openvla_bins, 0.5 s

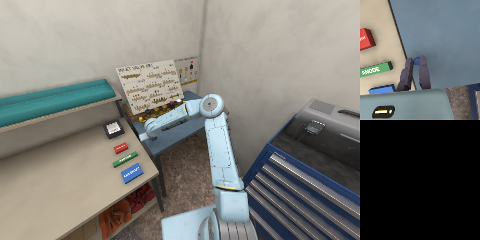R -195 114 811, -29 39 88, 84 -33 42, 14. Head -13 38. Camera 1465, 0 -78 -62

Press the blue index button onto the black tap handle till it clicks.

112 46 155 129 127 127 0 128 128
